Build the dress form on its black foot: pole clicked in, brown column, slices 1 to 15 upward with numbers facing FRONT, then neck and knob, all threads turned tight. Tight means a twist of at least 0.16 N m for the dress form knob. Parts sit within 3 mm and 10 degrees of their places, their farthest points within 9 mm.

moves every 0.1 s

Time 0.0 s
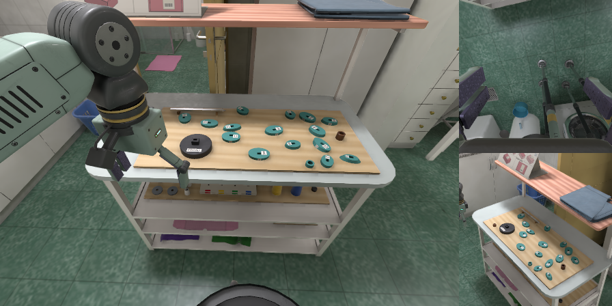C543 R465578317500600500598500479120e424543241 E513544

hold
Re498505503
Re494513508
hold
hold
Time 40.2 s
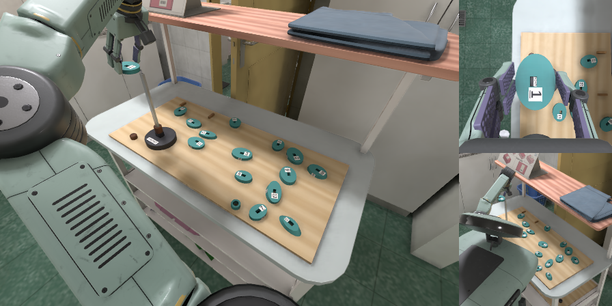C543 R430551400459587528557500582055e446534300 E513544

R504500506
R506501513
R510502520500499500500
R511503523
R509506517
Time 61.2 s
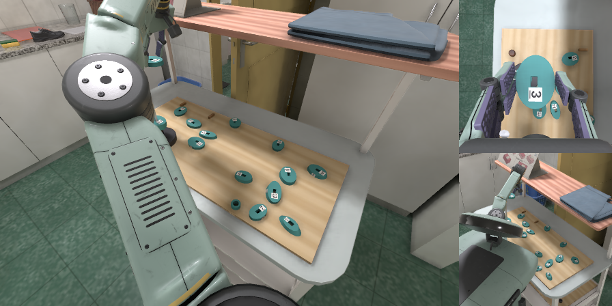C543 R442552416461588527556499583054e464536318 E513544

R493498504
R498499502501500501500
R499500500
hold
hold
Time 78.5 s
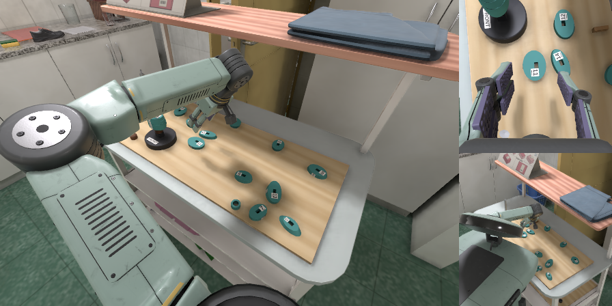C543 R482599395459583537569501573060e442548307 E513544

R552510486500502500500e518502520
R550510487500502500500e519504520
R552510487500502500500
R550509487499502500500
R550508486499503499500
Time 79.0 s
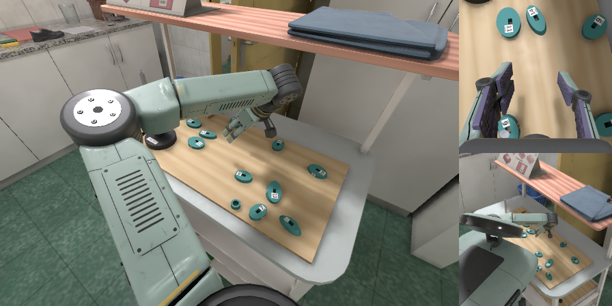C543 R510604388460583539571501570060e454548318 E513544

R551509485
R552509485500502499500
R551508486500503500500e533506521
R551508485499503499500
R551508485499503499500
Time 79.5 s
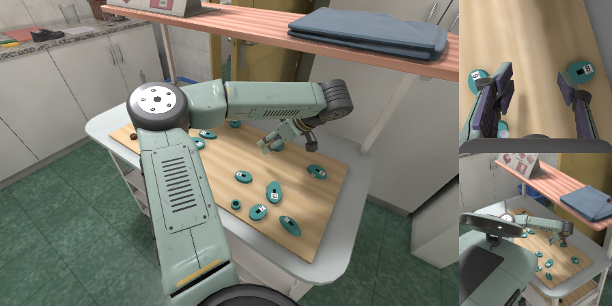C543 R538609380463584540575501567060e472551329 E513544

R551508485500503499500
R551508485500504499500
R550508485499504499500
R550508484499504499500
R545508486500503499500
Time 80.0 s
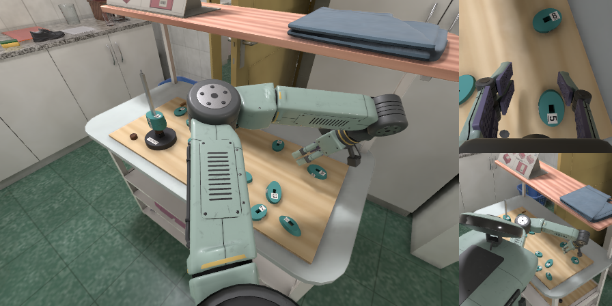C543 R565613372466584542579501562060e494553336 E513544

R537509488500503499500e530509505
R525508492e520508503
R513506496e510506502
R505503499
hold
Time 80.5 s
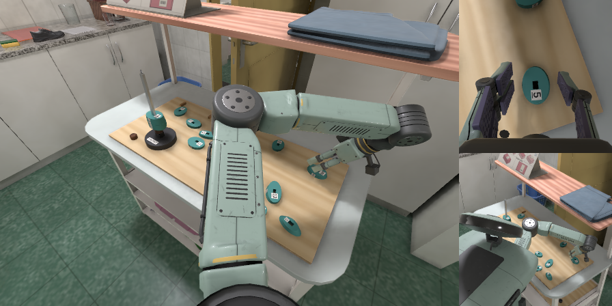C543 R575616369468585543580500560060e505556338 E513544

hold
hold
R500506500500500499500e498500500
R500512499e499497499
R500516500e501493498
R500515500500501500494
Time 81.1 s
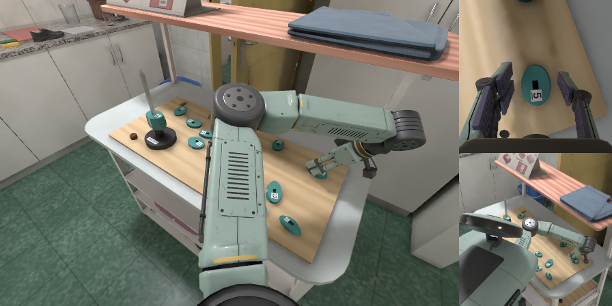C543 R575620369468585543580500560060e505555338 E513544

R500512500
R500508500
R500503500
hold
R500500500500500500488
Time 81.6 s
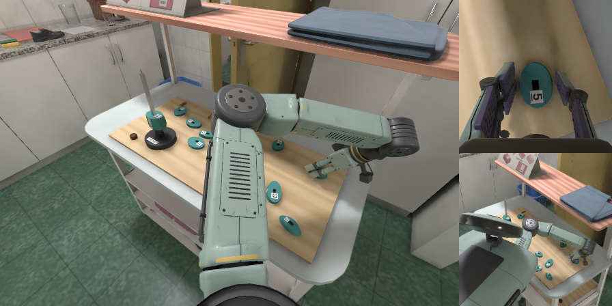C543 R575624369469585543580500559054e505556338 E513544

hold
hold
hold
R500500500500500500494
hold
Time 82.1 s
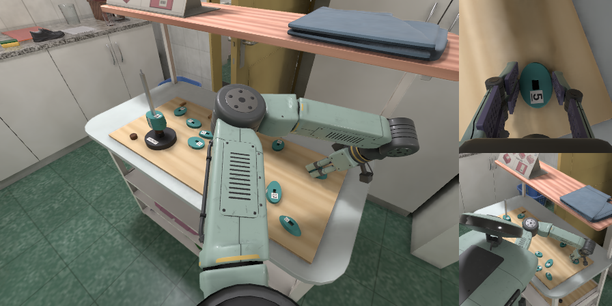C543 R575624369469585543580500559045e505556338 E513544

hold
R500492500
R498484500
R486475503501499500500
R473469506502498500500
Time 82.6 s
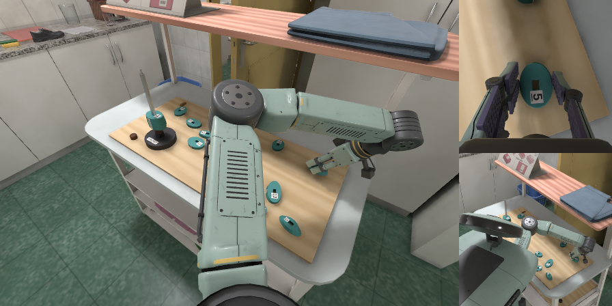C543 R572618369468584543580499560045e502552337 E513544

R462468509502498500500
R456473511501497500500
R453476513501497500500
R454477513501497500500
R453477514500497500500
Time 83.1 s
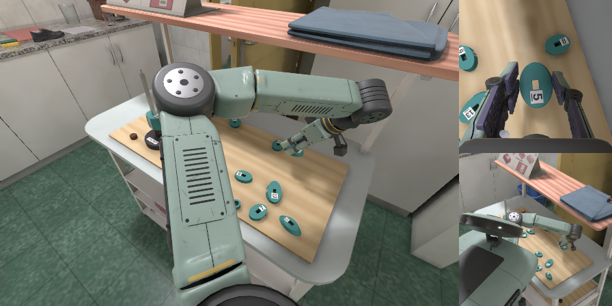C543 R549603375467584544577497563045e481543329 E513544

R453478514500496500500e464493483
R452478515500496500500e465495482
R453478515500497500500
R453478516500497500500
R454478516500496500500
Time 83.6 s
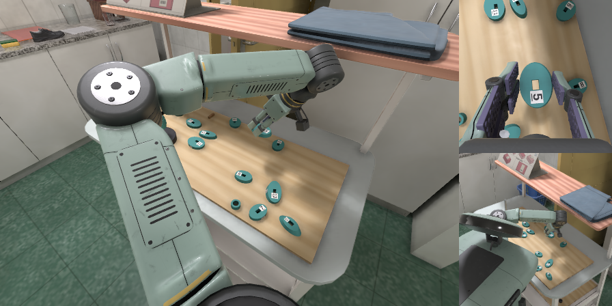C543 R523591383466584542573496568045e462539319 E513544

R455478516499496499500
R455478517499497499500
R454477518500497500500
R454476518500497500500
R455476518499497500500
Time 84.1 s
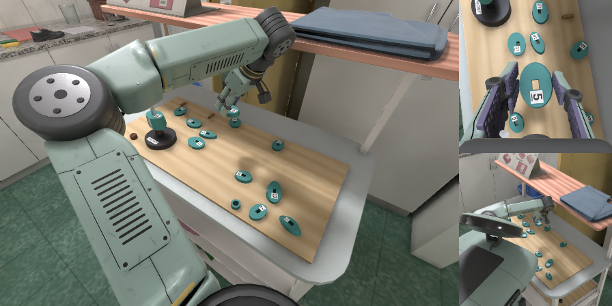C543 R501580391464585539569496572045e452537310 E513544

R455476518499497499500
R456477518499497500500
R456477518499498500500
R455476519499498500500e500500500
R456476520500498500500
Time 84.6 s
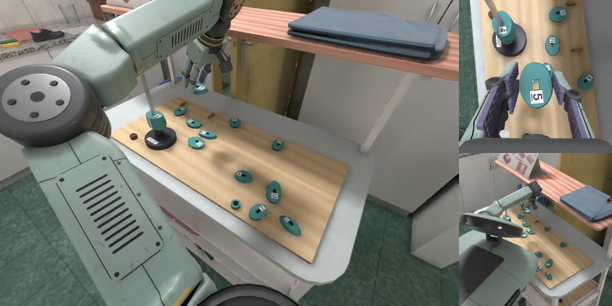C543 R474565402464587534565497576045e450536307 E513544

R456476520500498501500
R456477520500498502500
R455479520
R457482519501500502500
R462487516502500503500
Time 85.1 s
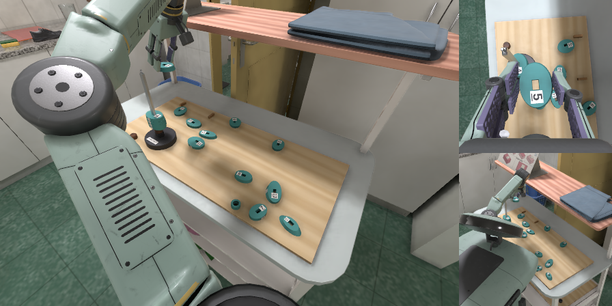C543 R449553412463587532564499577045e455535311 E513544

R469491513502500504500
R480496509
R490499505501501502500
hold
hold
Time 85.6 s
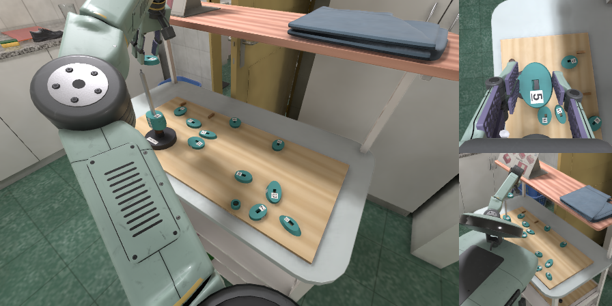C543 R439551416459585534564500577045e457535313 E513544

R500500500
hold
R499500499
R495500495e492504496
R490501490e485508493
R486503486500500499500e481507488
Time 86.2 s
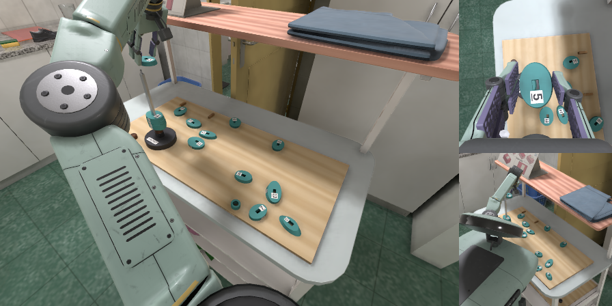C543 R437551414459585534564500577045e454537311 E513544

R485506485
R491508491
R497509497
R500510500
R500510500
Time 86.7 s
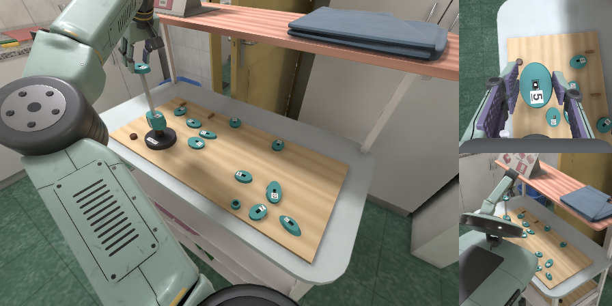C543 R433555410460585534564499577045e447539306 E513544

R500511500
R500512500
R500519500
R500527500
R500537500
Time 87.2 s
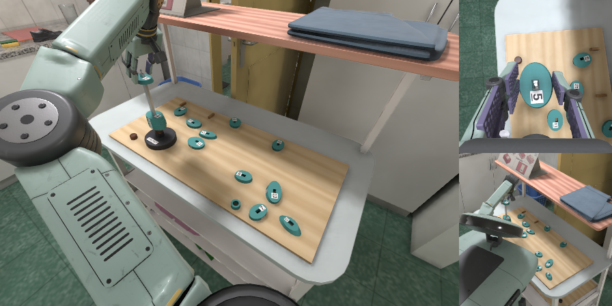C543 R433565410460585534564499577045e443543305 E513544

R500543500
R500546500
R500545500
R500539500e490521498
R500531500
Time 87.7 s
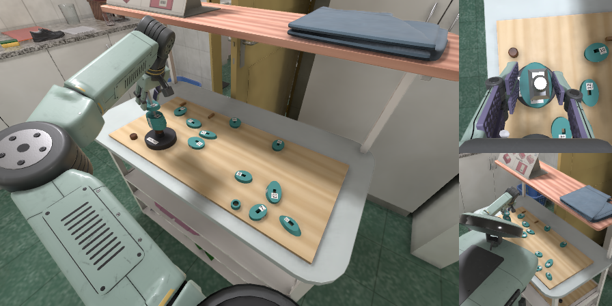C543 R433586410460585534564499577045e437554303 E513544

R500522500
R500512500
R500504500
R500501500
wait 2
R500501500500500500515
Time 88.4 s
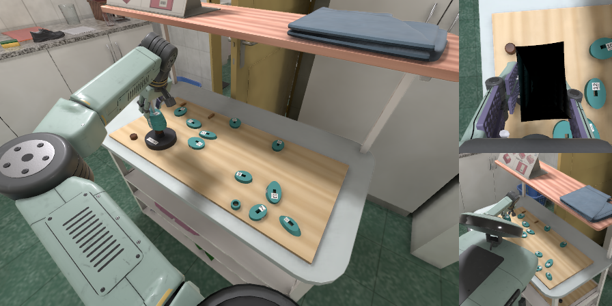C543 R433595410460585534564499577045e436557302 E513544

hold
hold
hold
hold
hold
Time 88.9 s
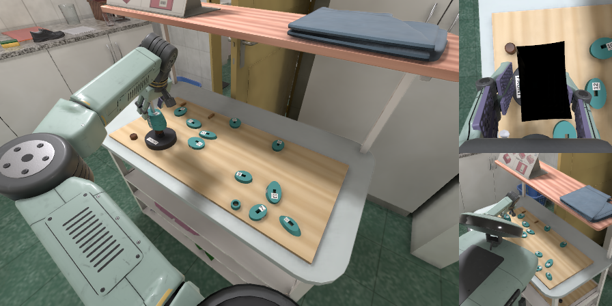C543 R433595410460585534564499577060e435557302 E513544

R502496498
R506491495
R509488493500498500500
R510489493500495500500
R512492492499491500500
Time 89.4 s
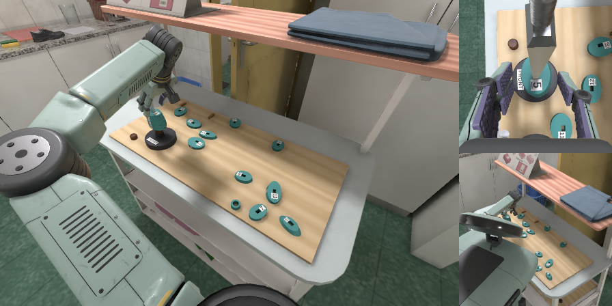C543 R437590407458585532560499580060e436555302 E513544

R515494490499486500500
R517497488499482499500
R519500487498481499500
R519502487498481498497
R519504487498481498500
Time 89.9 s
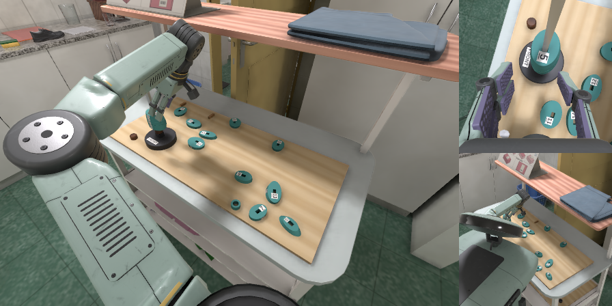C543 R447590400452587515531500595058e442551308 E513544

R520505487498481497500
R520506487498481497500e513497511
R519506487498481497500e513494509
R519506488499481497500e512495509
R519507488499481497500e511492506
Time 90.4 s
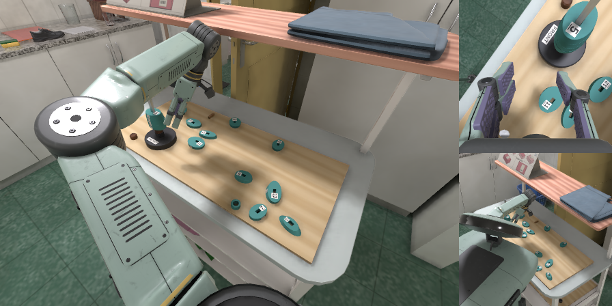C543 R458593393455589496495502600057e448549313 E513544

R518507489499481497500e510494505
R518506489500481496500
R518507489500482496500e506498504
R517507489500481497500e507494503
R517507489500481497500
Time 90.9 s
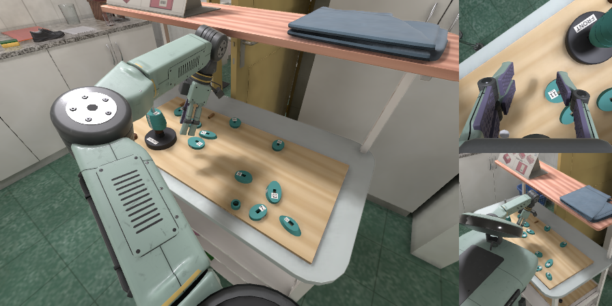C543 R467596387464592482460503592057e453547316 E513544

R518507489500481497500
R517508489501481497500
R517507490501481497500
R516506490501481497500
R516506490501481498500
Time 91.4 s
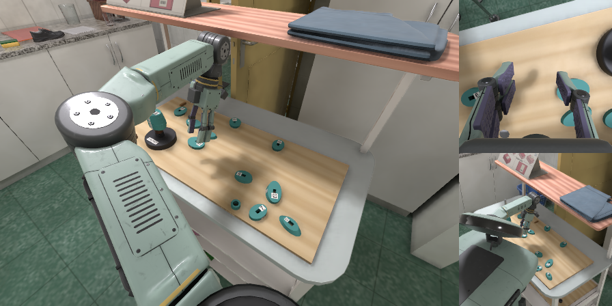C543 R477600382477594473431504572057e453549317 E513544

R516506490501481498500
R516506491501481498500
R516506491501481499500
R516505491500481499500
R516505491500480499500
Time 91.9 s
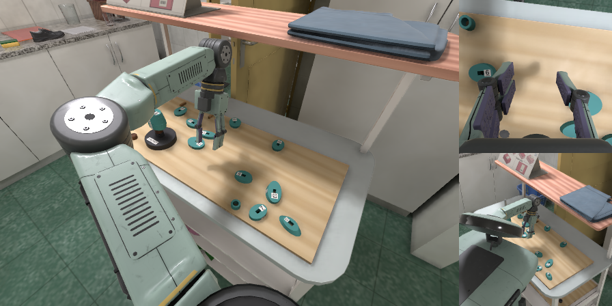C543 R486603377490594468410505543057e451550316 E513544

R515505492501481499500
R516505491500481499500
R516505491500481499500
R515505492500481500500
R515505492499481500500
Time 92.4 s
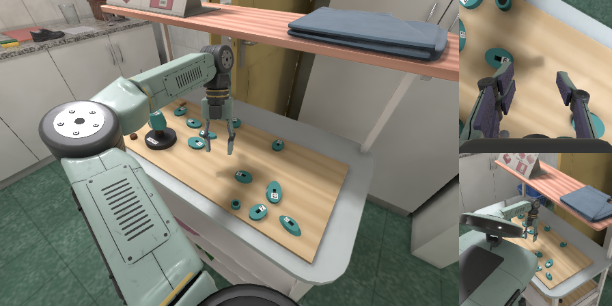C543 R493606372501595468401505511057e448551314 E513544

R515505492499481499500
R514505492499481499500
R514504493498481500500
R514504493497480500500
R513504493497481499500e493506496
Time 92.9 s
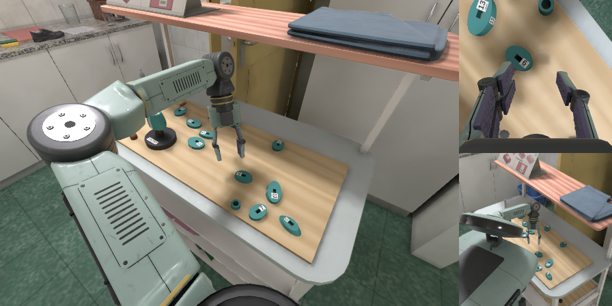C543 R502609368515593467404505471057e446551311 E513544

R513504493497481498500
R514505494497481498500
R512505494497481498500
R511505494496481498500
R510505494496482498500
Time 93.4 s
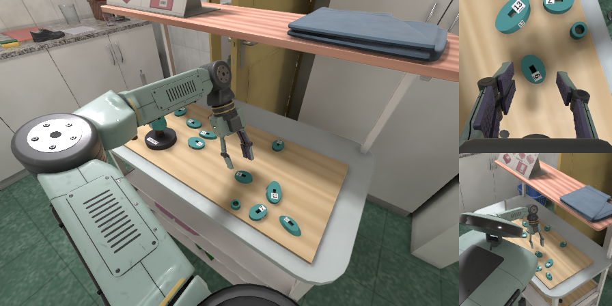C543 R509612365529591469421505439057e442553308 E513544

R509506495496482497500
R508507495497482496500
R506507496497481496500
R505507497498483497500
R503507498499486498500
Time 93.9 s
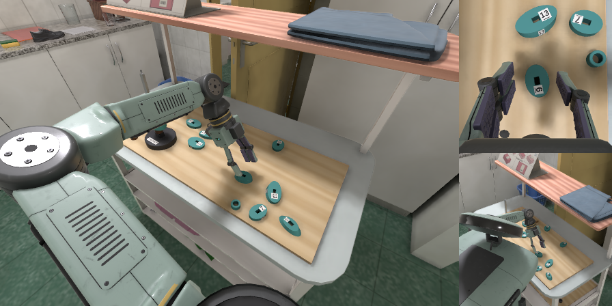C543 R513615362543587477445505417057e436554302 E513544

R501505498499490499500
R500503499499495499500
R499502500500498499500
hold
hold
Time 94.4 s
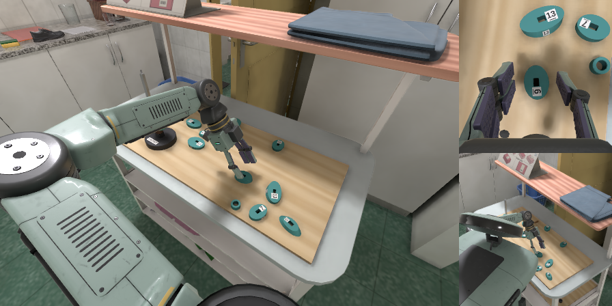C543 R513617362546586480452506413057e434555300 E513544

hold
R501506500
R501512500500499501500
R501515500
R500515500500500500493
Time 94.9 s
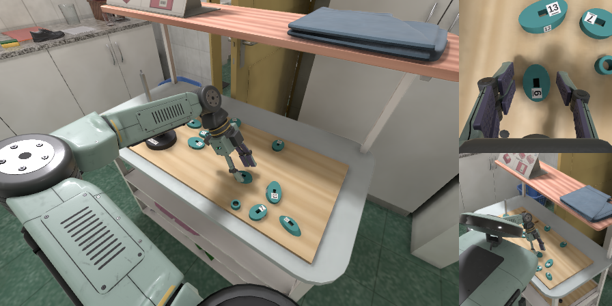C543 R513622362546587480452505412057e434556300 E513544

R500512500
R500507500
R500503499
hold
hold
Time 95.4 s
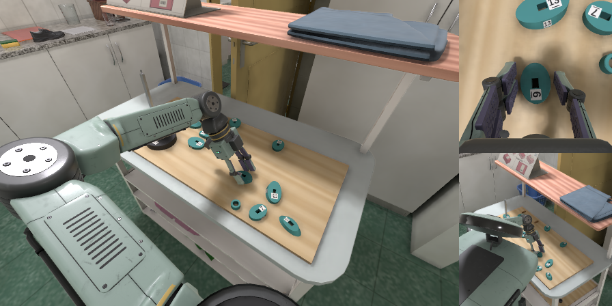C543 R513625362546587480452505412050e434558301 E513544

R500499500500500500488
hold
hold
hold
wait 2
R500500500500500500495
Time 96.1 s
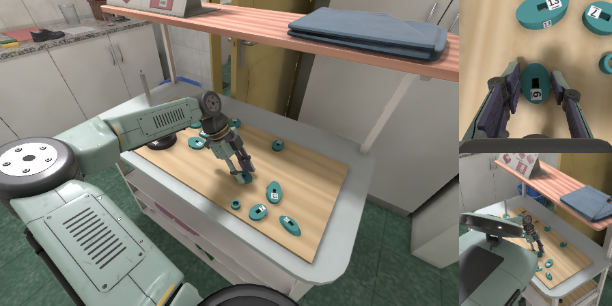C543 R513624362546587480452505412041e434558300 E513544

hold
hold
hold
hold
R500493500
R500486500500501500500
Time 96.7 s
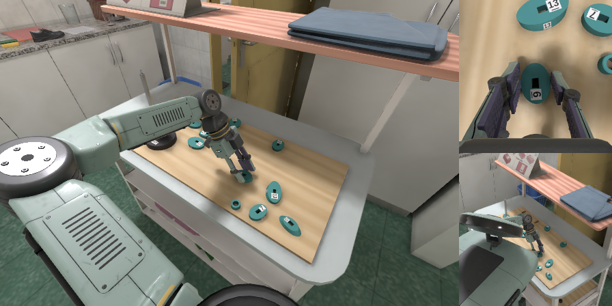C543 R513622362546587480452505412041e434557300 E513544

R499483501500505500500
R498485502500510501500
R497485502500514502500
R496485502500517502500
R493486503500519502500
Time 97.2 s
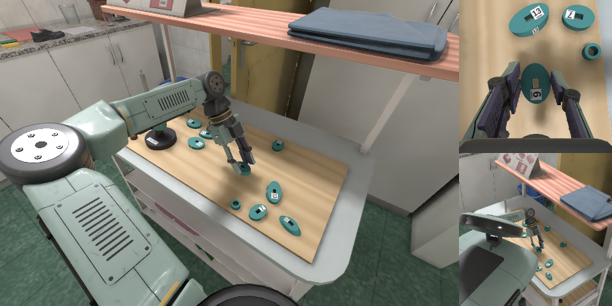C543 R511615363539588472436504424041e438555305 E513544

R492488504500520503500
R491490503500519503500
R491490503501519504500
R490491504502519504500
R489492504501519504500
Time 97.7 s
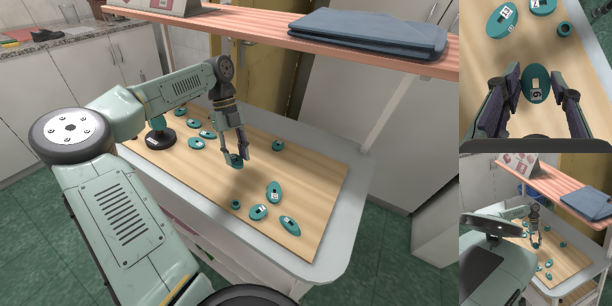C543 R506608365520590461411500455041e445552312 E513544

R488492504501519503500
R489493504502518503500
R489493504503519503500
R488493504503519503500
R487492504503519503500
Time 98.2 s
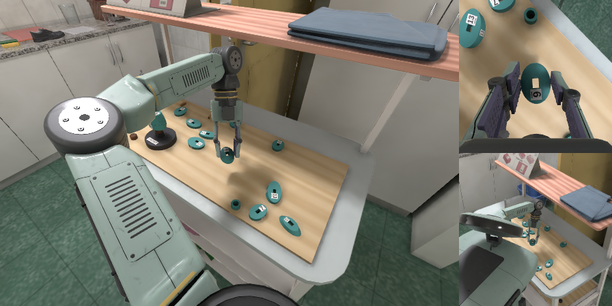C543 R500605367503592461401497486041e450550315 E513544

R487492504503519502500
R487492504503519502500
R486492505502518502500
R486491505502518501500
R486491505503519501500
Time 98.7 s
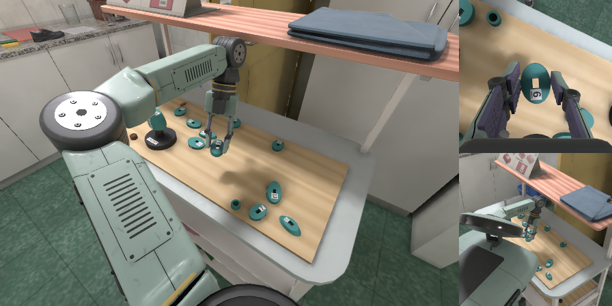C543 R492600369487594467402494521041e450547314 E513544

R485490505503519501500
R485489506503519500500
R485489506503519500500
R485489506502518500500
R484488507502519500500
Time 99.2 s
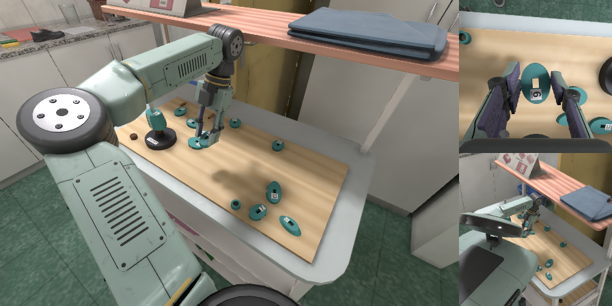C543 R483593373476595480418491557041e448544311 E513544

R483487508502519500500
R483486508501519500500
R484485509501519499500
R483484510501519499500
R482483511500519499500
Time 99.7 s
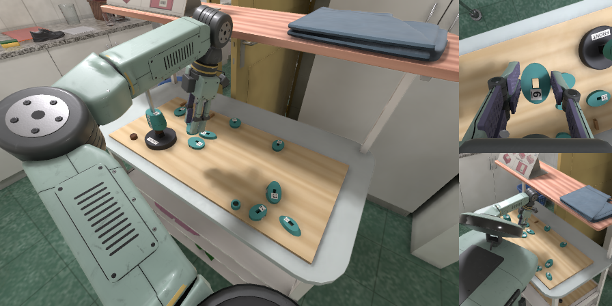C543 R474585378472596492443491582041e445542306 E513544

R482482511499519500500
R481482512499520500500
R482481512499519500500
R481480513499519500500
R481480515499519501500
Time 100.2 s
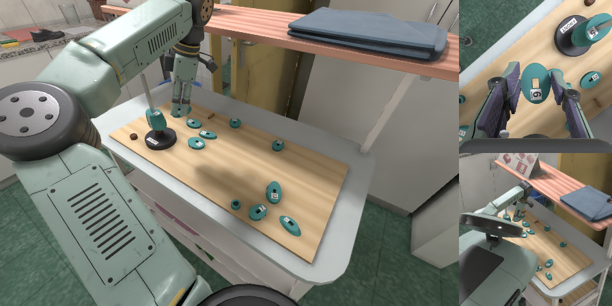C543 R465576384472596499473493596041e445540305 E513544

R481479516498519502500
R481478516498519503500
R480478517498519503500
R480477518498519504500
R479477518498519505500
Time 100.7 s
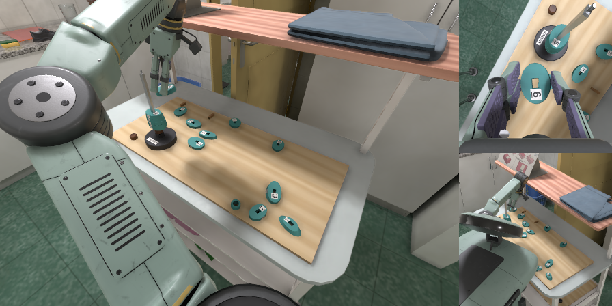C543 R453563393468595506512497599041e450536307 E513544

R479478518498519505500
R479478519498519506500
R479480519499518507500
R477481520500518507500
R477483519501518507500
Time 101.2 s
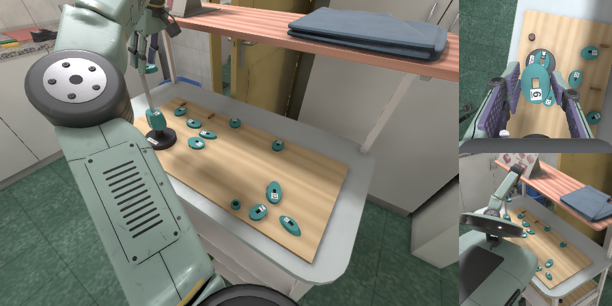C543 R441551404462591516545503589041e458533312 E513544

R478485518502518507500
R481490515503515506500
R484494512503511505500
R489498507502507504500
R495500503
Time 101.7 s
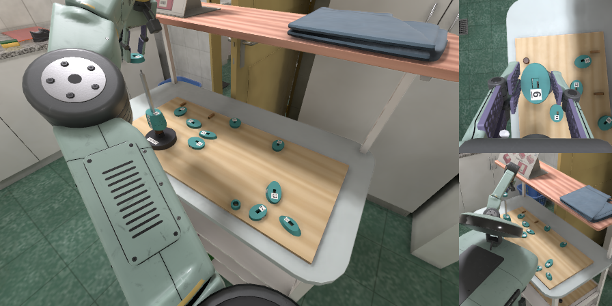C543 R432548410458587527562506578041e458533311 E513544

hold
hold
R503507501500501499500
R506513501
R505516500
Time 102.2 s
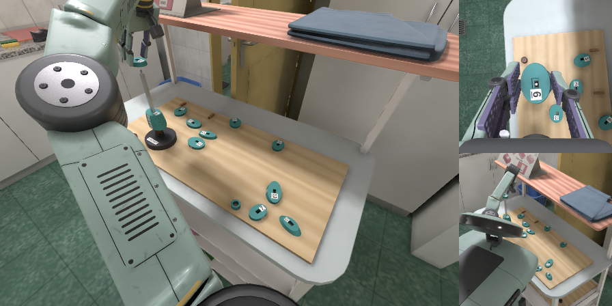C543 R434551410459587528563505578041e456534310 E513544

R502514499
R500513500
R500511500
R500511500
R500511500
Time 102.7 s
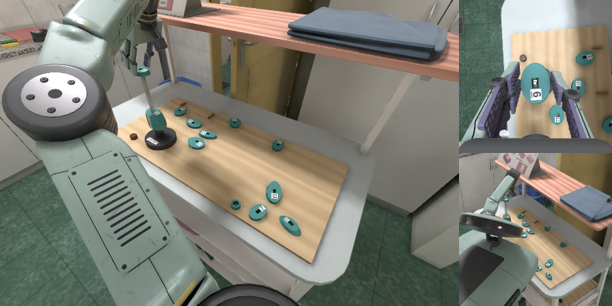C543 R434558410459587528563505578041e452536309 E513544

R500513500
R500518500
R500529500
R500540500
R500544500
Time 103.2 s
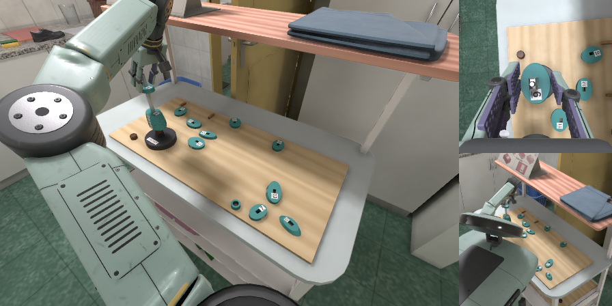C543 R434573410459587528563505578041e446542307 E513544

R500544500
R500541500e488521498
R500536500
R500523500
R500513500
